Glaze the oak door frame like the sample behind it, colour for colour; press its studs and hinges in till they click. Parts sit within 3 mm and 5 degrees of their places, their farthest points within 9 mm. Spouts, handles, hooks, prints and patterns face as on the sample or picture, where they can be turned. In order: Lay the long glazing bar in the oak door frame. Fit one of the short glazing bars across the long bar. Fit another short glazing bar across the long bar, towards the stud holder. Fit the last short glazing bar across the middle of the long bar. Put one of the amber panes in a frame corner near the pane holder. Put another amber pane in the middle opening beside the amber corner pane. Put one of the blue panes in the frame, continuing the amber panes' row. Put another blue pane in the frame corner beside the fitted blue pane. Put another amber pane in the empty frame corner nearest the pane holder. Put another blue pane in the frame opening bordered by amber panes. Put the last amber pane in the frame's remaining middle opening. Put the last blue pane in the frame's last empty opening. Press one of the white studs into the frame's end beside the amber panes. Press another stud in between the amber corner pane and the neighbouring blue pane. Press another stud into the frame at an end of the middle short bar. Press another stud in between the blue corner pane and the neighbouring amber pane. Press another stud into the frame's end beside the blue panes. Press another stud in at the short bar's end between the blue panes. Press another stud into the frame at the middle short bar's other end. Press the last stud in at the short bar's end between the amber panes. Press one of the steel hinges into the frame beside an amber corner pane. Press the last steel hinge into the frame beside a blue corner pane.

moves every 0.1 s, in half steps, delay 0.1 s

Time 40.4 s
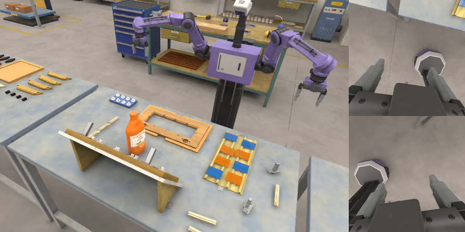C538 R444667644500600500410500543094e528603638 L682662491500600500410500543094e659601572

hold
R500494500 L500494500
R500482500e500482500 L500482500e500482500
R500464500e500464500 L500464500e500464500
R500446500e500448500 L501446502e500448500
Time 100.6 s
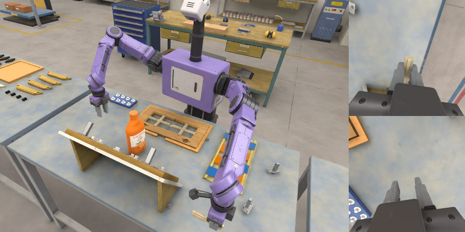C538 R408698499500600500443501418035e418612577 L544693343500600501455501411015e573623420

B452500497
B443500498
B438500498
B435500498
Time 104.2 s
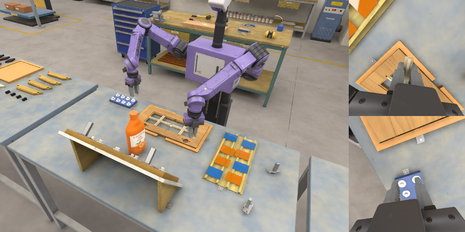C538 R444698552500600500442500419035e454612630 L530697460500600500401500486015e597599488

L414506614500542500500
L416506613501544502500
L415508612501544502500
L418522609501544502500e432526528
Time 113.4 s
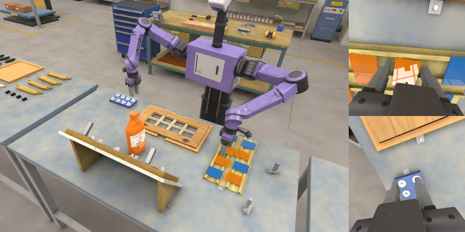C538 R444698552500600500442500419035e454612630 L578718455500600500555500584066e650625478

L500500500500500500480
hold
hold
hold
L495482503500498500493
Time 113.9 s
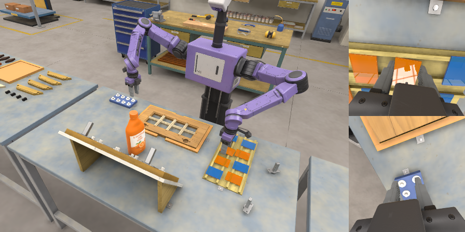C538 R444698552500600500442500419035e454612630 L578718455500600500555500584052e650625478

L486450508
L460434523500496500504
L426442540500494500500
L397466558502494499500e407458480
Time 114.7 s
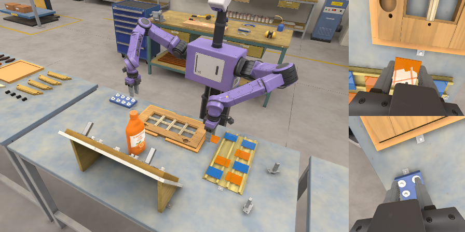C538 R444698552500600500442500419035e454612630 L555708468501600500550499586052e632615476

L374500572500494503500e376492504
L379508568500494503500e379502509
L387520562501494502500e386510515
L414534548e406518513
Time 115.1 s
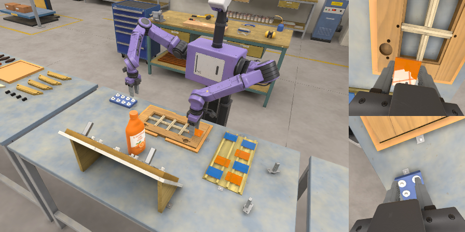C538 R444698552500600500442500419035e454612630 L534708479501600500547500588052e610613476

L449544529501496502500e439524507
L479538512e470522499
L496526501e490514497
hold
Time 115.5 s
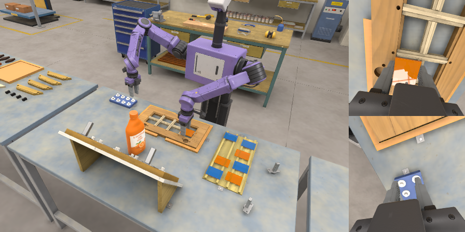C538 R444698552500600500442500419035e454612630 L525715485501600500545499589052e597616478

hold
hold
hold
L500502500
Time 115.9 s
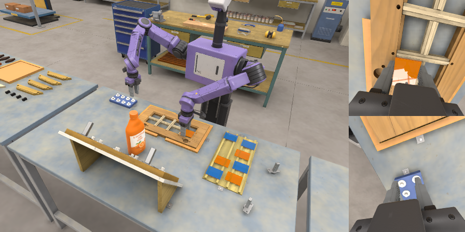C538 R444698552500600500442500419035e454612630 L525715484500600500545500589052e597617477

L503506500
L503508500
L501508502500502500515
L500506500
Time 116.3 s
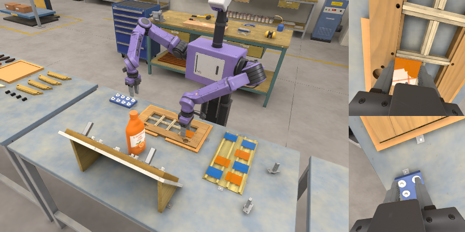C538 R444698552500600500442500419035e454612630 L526716484500600500545500589052e597617477

hold
hold
L500498500
L500490500
L502476496
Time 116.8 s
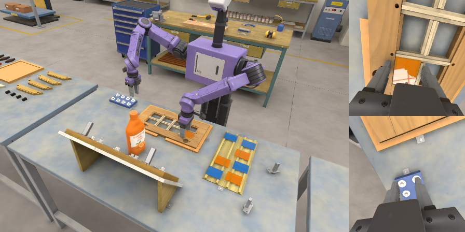C538 R444698552500600500442500419035e454612630 L526717484500600500546500589067e596617477

L514458485
L530446466
L553454440e572486488
L573472416e588500482
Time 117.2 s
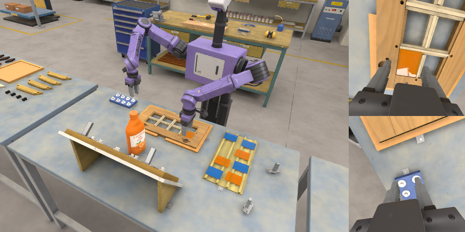C538 R444698553500600500442500419035e454612630 L528710481500600500546500589067e600614477

L586490403e595512482
L591498397e593516486
L591500397e588522489
L591500399
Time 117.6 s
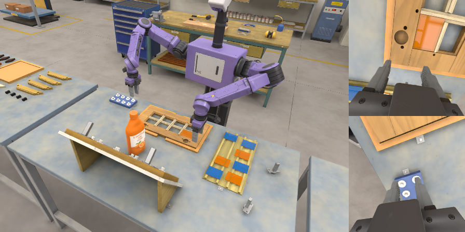C538 R444698552500600500442500419035e454612630 L542707465500600501546500589067e615615474

L591500399499502498500
L591502399
L589504398
L587510402e554530501
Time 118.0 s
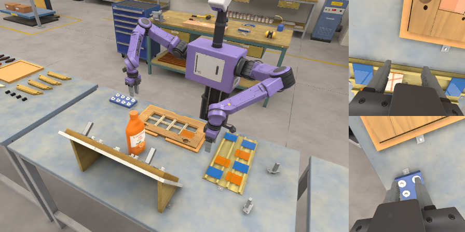C538 R444698552500600500442500419035e454612630 L558708448500600500547500588067e629619474

L566524424
L544536452500500500500
L521532478
hold
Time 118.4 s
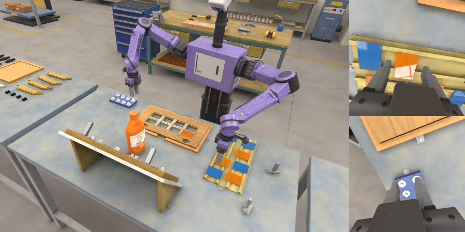C538 R444698552500600500442500419035e454612630 L569712435500600501547499588067e636624473

hold
hold
hold
hold
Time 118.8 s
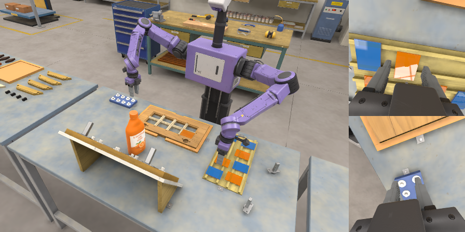C538 R444698552500600500442500419035e454612630 L569713435500600500547500588067e636625473

L498516501
L498530501
L498532501
L500520500
L500510500
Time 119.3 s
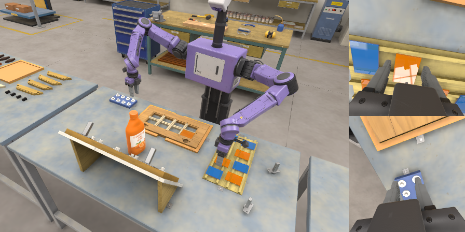C538 R444698552500600500442500419035e454612630 L569717435500600500547499588067e635626473

hold
hold
hold
L500498500500500500479
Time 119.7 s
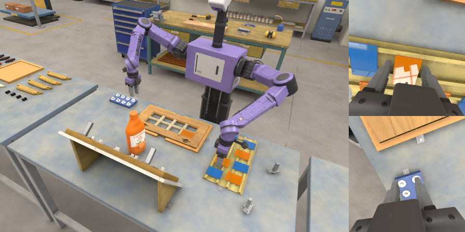C538 R444698552500600500442500419035e454612630 L569718435500600500547500588067e634626472

hold
hold
hold
L496482505
L490450510498500501493
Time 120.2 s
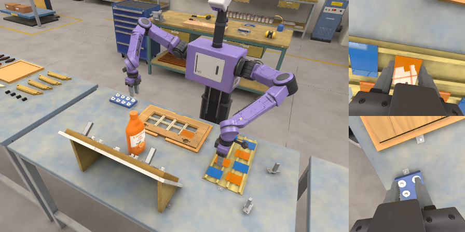C538 R444698552500600500442500419035e454612630 L569718435500600500547500588052e634626473

L469434529498500501504
L442442556e479468505
L416466582e453474499
L402486594
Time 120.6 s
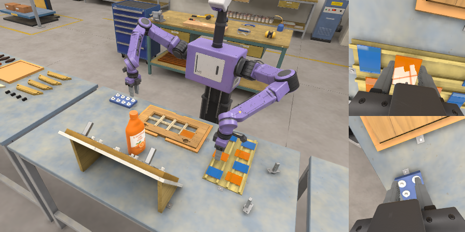C538 R444698552500600500442500419035e454612630 L565709439499600500547501588052e634622474

L399496596
L400500598
L401498599501498502500e413482505
L401500599e408486509
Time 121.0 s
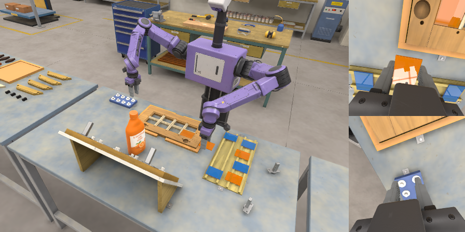C538 R444698552500600500442500419035e454612630 L548708455500600499547500588052e622617474

L400500598e404490514
L399500596e402490520
L400500598e401496526
L400500598e400500532
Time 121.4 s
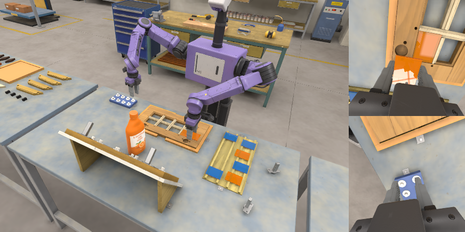C538 R444698552500600500442500419035e454612630 L531708472500600500546500589052e605615476

L403506595e404506534
L412520587e405516535
L432534567e424524527
L459542539500498500500
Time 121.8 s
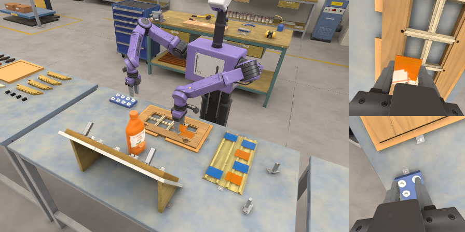C538 R444698552500600500442500419035e454612630 L514709488500600500546500589052e588615481

L484538516
L497524502
L502510499
hold
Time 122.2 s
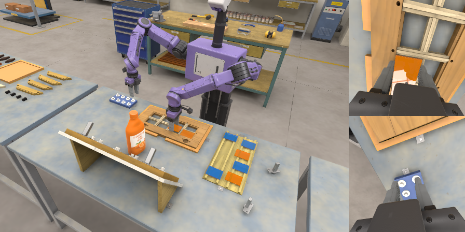C538 R444698552500600500442500419035e454612630 L509715493500600500545500589052e581619484

hold
L502504499
L502506499
L502510499
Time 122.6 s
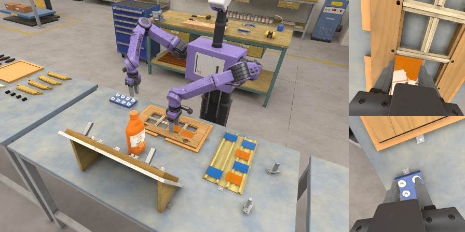C538 R444698552500600500442500419035e454612630 L509715493500600500545500589052e581619484

L500508500500500500515
L500506500
hold
hold
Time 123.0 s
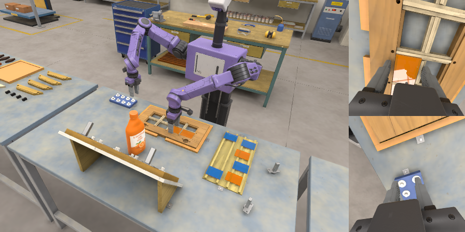C538 R444698552500600500442500419035e454612630 L509717493500600500545500589067e581620484

L500500500
L500490500
L504476499
L518456497
L540446494
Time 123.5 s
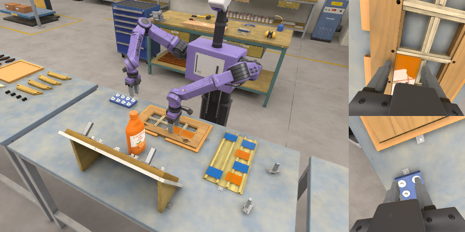C538 R444698552500600500442500419035e454612630 L509715493500600500546500589067e581619484

L572454488e574460480
L601472483e595466472
L620490479
L627498479
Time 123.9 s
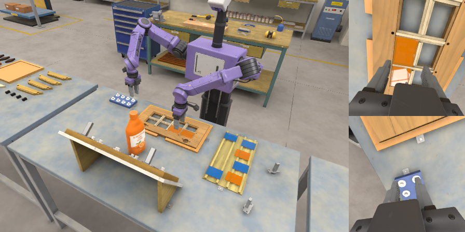C538 R444698553500600500442500419035e454612630 L519708491500600499546501589067e592612481

L628500480
L627500482e618490487
L627500482e626498492
L627500479e631506498
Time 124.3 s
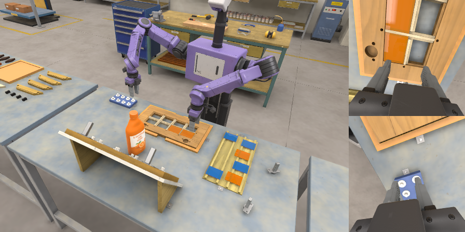C538 R444698552500600500442500419035e454612630 L540707488499600500545501589067e611608478

L629500478e635512507
L629500478502498499500e640520518
L628502480e644534528
L628502480e651550540
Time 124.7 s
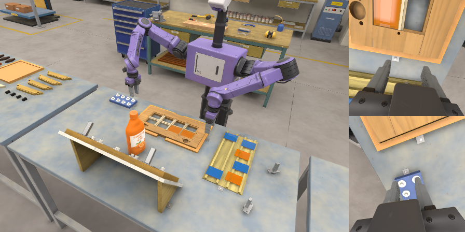C538 R444698552500600500442500419035e454612630 L562707484499600500545500589067e635610479

L628506480e657574553
L622512482e655610564
L592526489e616624553
L555538495e567610533
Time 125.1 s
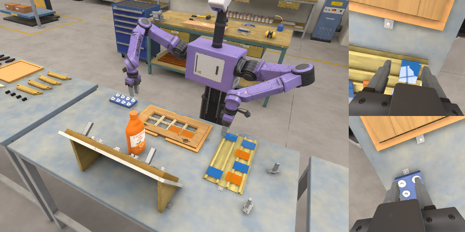C538 R444698552500600500442500419035e454613630 L584708480499600500544500590067e662622487

L525534497
L510520497
hold
hold
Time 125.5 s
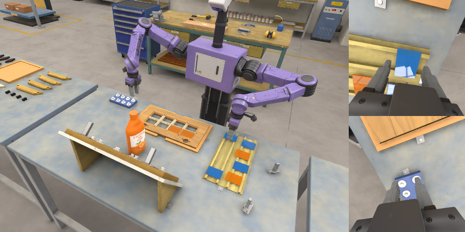C538 R444698552500600500442500419035e454612630 L590713479499600501545500589067e671637491

hold
hold
hold
L500516500
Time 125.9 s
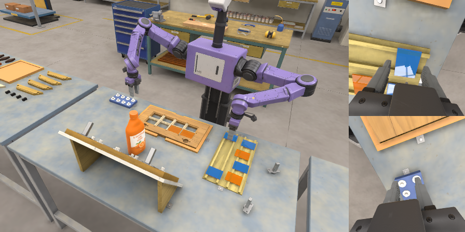C538 R444698552500600500442500419035e454612630 L591713479500600500545500589067e671637491

L501530502
L501532502
L500522500
hold
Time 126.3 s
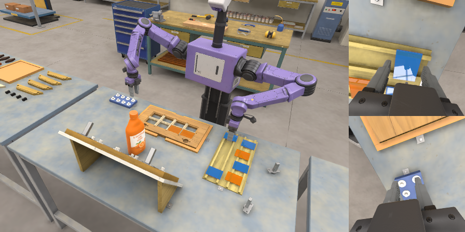C538 R444698552500600500442500419035e454612630 L591717480500600501545499589067e670635490

hold
hold
L500500500500498500479
hold
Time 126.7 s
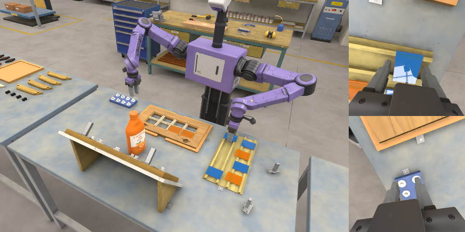C538 R444698552500600500442500419035e454612630 L591718479500600500545500590067e669634490

L500500500
hold
L498494501500500500493
L492468503
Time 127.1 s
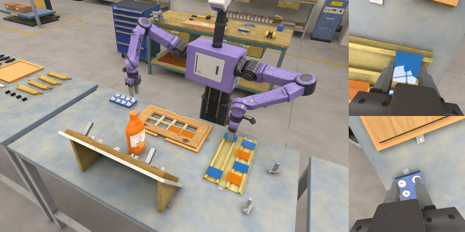C538 R444698552500600500442500419035e454612630 L591718479500600500544500590052e669634490

L481440504500502500504e494474499
L448436510e447424474
L412452518499500498500e393390449
L382476527500500500500
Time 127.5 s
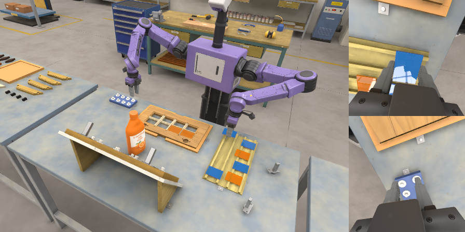C538 R444698552500600500442500419035e454612630 L586709480500600500544500590052e667630489

L367492530
L365498531
L368500532e347464471
L368500532e354480481
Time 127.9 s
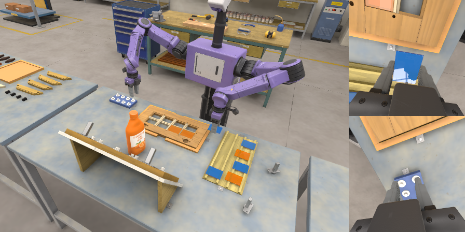C538 R444698552500600500442500419035e454612630 L565707485501600500544500590052e640612479

L368502532500502503500e361492490
L367502530e365498500
L367502530e371506508
L367500530
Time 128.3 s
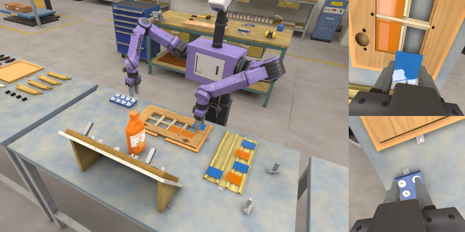C538 R444698552500600500442500419035e454612630 L543707490501600499545500589052e616609477

L370500531501500502500
L372500530
L370500528e392532530
L370502528e397540534
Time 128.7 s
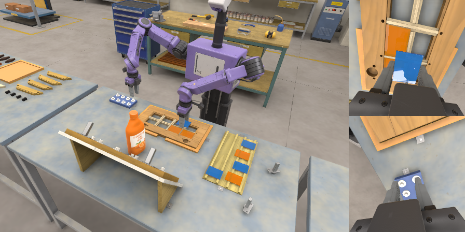C538 R444698552500600500442500419035e454612630 L521707495501600500545500589052e594611481

L370504528
L381516525500502503500
L396528522
L432538514
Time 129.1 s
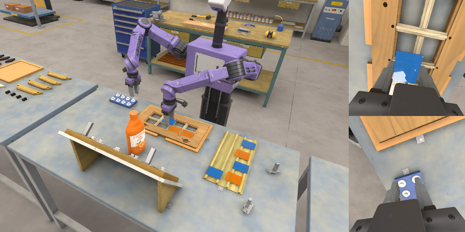C538 R444698552500600500442500419035e454612630 L499709500501600500546499589052e577618488

L465542505
L489532498
hold
hold
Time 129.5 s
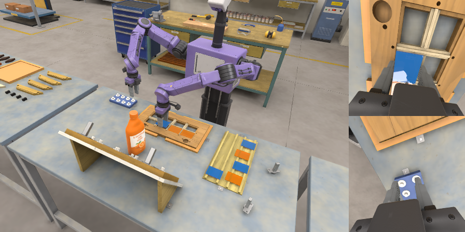C538 R444698552500600500442500419035e454612630 L493715501500600500546500589052e569625492

hold
hold
L500504497
L502506496
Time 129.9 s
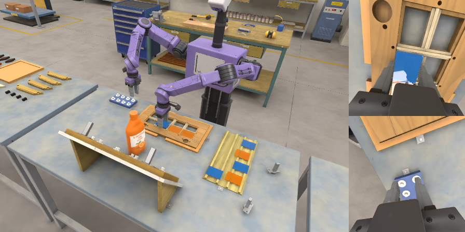C538 R444698552500600500442500419035e454612630 L493715501500600500546500589052e569625492

L502508496
L502508499500500500515
hold
hold
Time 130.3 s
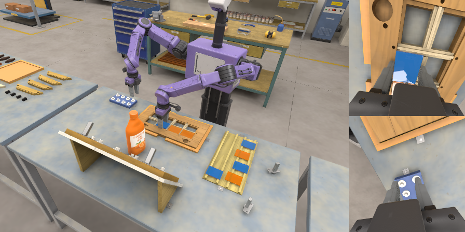C538 R444698552500600500442500419035e454612630 L493717501500600500546500589065e568626492

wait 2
L500490500
L503476498e510492493
L511456485
L526446467
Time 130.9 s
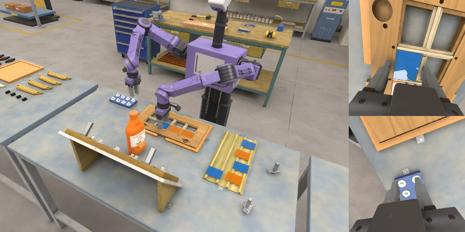C538 R444698552500600500442500419035e454612630 L493715501500600500546500589067e569625492

L545454439
L564474418
L576490403e576492449
L579496397
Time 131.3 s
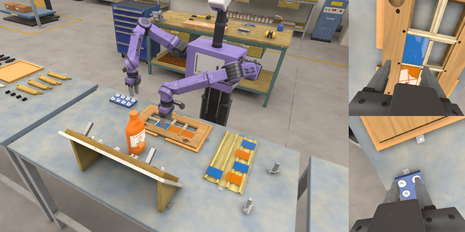C538 R444698553500600500442500419035e454612630 L499708493500600500546500589067e577620487

L581500396
L581500396
L579500397
L579500397e574510470
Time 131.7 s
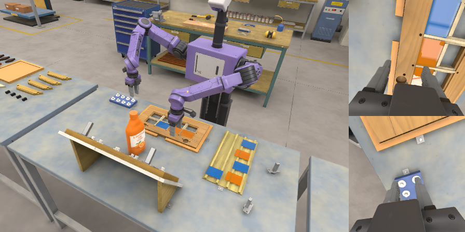C538 R444698552500600500442500419035e454612630 L513708475500600500546500589067e590620479

L579500397e574514472
L581500396e569516476
L581500396e565516481
L579500397
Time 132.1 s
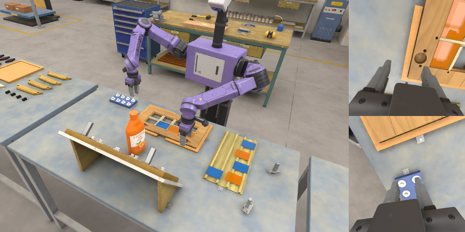C538 R444698552500600500442500419035e454612630 L526707457500600500546500589067e603621474

L579500397
L579500397
L579500397
L579500397e537526491
